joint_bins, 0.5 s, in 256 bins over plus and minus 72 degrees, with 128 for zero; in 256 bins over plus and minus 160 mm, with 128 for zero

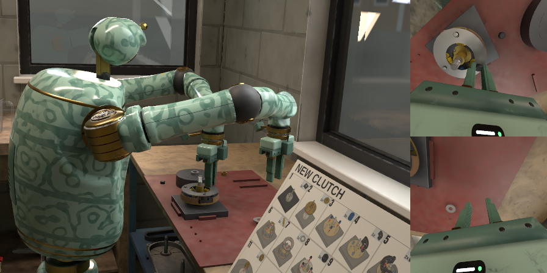R joints 120 15 -115 71 -94 93 -99, 590 -96 110, -1 0 -100, 86 51 0, 32. L joints 113 7 -101 102 128 -94 77, 413 -34 81, 0 0 -100, 70 71 0, 14. Torso joints 254. Base. Camera -57 -1375 571, 31 92 -24, 95 -30 5

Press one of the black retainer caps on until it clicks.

128 128 128 128 128 128 128 74 128 128 128 128 128 128 128 56 128 128 128 128
